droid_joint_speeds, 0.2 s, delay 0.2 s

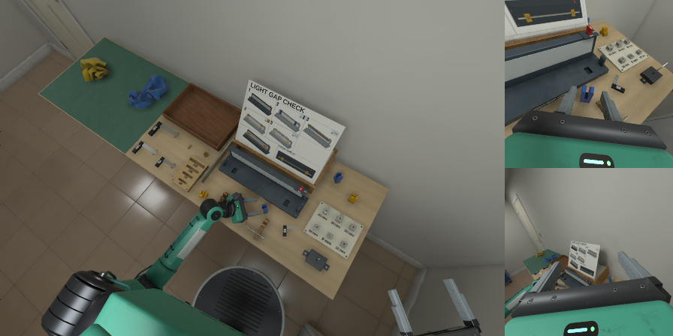R joints 71 127 -77 142 20 19 -105, 389 -389 1423, 83 55 -8, 55 -83 -4, 110. L joints -5 7 -15 109 39 -58 139, 515 60 965, 51 -63 -58, -78 -63 0, 47. Torso joints 866. Base. Camera 287 -95 2022, 33 21 -92, 41 -91 -6

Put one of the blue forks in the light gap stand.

[0.00, 0.00, 0.00, 0.01, 0.00, 0.00, 0.00, 0.00, 0.05, -0.10, -0.04, -0.27, -0.04, 0.18, -0.09, 0.57, 0.000, 0.000, 0.000, 0.00]
